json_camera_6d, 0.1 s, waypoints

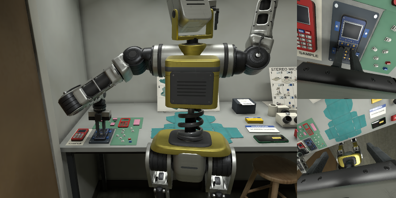R 258 -341 1131, 3 95 31, 98 3 -17, 110. L -255 176 1271, 0 96 27, 100 1 -5, 20. Base. Camera 589, -3 -95 -31
{"right": {"position": [0.258, -0.341, 1.131], "rotation": [0.172, -0.310, 0.935, 0.985, 0.027, -0.172], "gripper": 0.110}, "left": {"position": [-0.255, 0.176, 1.271], "rotation": [0.048, -0.268, 0.962, 0.999, 0.013, -0.047], "gripper": 0.020}, "base": [0.000, 0.000, 0.000]}

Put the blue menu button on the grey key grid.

{"right": {"position": [0.258, -0.341, 1.131], "rotation": [0.171, -0.310, 0.935, 0.985, 0.027, -0.172], "gripper": 0.110}, "left": {"position": [-0.255, 0.170, 1.269], "rotation": [0.049, -0.265, 0.963, 0.999, 0.013, -0.047], "gripper": 0.020}, "base": [-0.001, 0.000, 0.000]}
